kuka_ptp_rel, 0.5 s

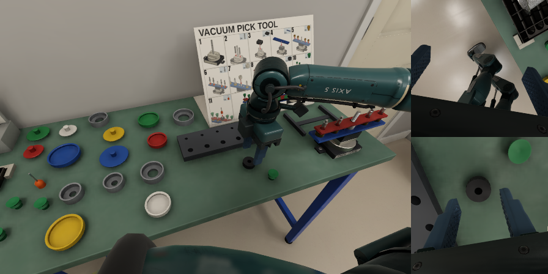R joints 83 61 -88 119 -94 88 -32, 392 -245 58, -1 0 -100, -100 -1 1, 48. L joints 89 107 -63 119 -77 112 -120, 252 479 217, 1 1 -100, 70 -71 0, 110. Torso joints 403. Base. Head -18 45. Camera 107 -25 453, 67 -22 -71, -31 -95 0

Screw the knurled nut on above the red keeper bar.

R: PTP_REL {A1 -4.38, A2 -0.85, A3 -2.12, A4 -1.39, A5 -5.22, A6 -4.39, A7 0.52}
